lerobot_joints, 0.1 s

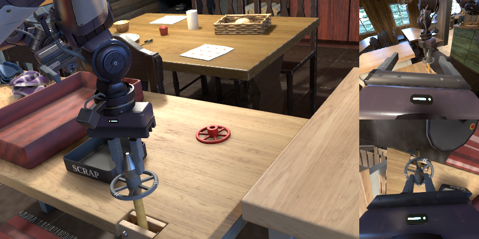R joints -44 139 44 128 -60 19 -45, 384 -187 932, 0 0 -100, -54 84 0, 26. L joints 42 56 -40 108 -45 45 -140, 452 48 1072, -10 -99 -7, -96 12 -25, 110. Torso joints 682. Base. Camera 61 -752 1332, 56 70 -44, 73 -67 -13
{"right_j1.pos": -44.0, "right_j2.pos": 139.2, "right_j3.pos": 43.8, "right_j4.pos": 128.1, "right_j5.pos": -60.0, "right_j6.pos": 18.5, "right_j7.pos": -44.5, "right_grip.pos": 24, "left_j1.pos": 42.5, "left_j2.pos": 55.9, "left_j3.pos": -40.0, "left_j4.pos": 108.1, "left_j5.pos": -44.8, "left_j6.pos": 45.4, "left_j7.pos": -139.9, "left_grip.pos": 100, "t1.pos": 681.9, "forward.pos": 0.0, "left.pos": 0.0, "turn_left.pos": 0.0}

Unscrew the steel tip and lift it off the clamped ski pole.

{"right_j1.pos": -44.3, "right_j2.pos": 139.1, "right_j3.pos": 44.1, "right_j4.pos": 128.2, "right_j5.pos": -60.2, "right_j6.pos": 18.3, "right_j7.pos": -70.9, "right_grip.pos": 0, "left_j1.pos": 42.4, "left_j2.pos": 55.9, "left_j3.pos": -40.0, "left_j4.pos": 108.1, "left_j5.pos": -44.8, "left_j6.pos": 45.5, "left_j7.pos": -140.0, "left_grip.pos": 100, "t1.pos": 682.5, "forward.pos": 0.0, "left.pos": 0.0, "turn_left.pos": 0.0}
